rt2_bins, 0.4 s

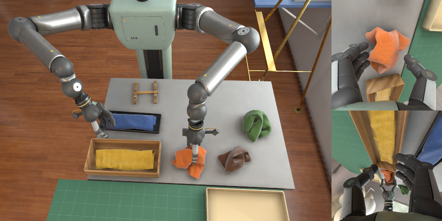R 610 -126 953, 31 42 -85, -94 -1 -34, 38, tips 0 -29 145, 23 27 147, 0 27 147, -23 27 147. L 653 250 858, 31 1 -95, 95 0 31, 79, tips 0 49 145, 23 -47 147, 0 -48 147, -23 -47 147. Base. Camera 1092 184 1870, -54 -6 -84, -5 100 -4

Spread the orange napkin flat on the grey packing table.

0 128 128 128 128 128 128 177 128 128 128 128 128 128 128 128 128 128 128 128 128 127 127 128 128 128 104 128 124 128 128 131 128 128 130 128 128 131 128 128 128 128
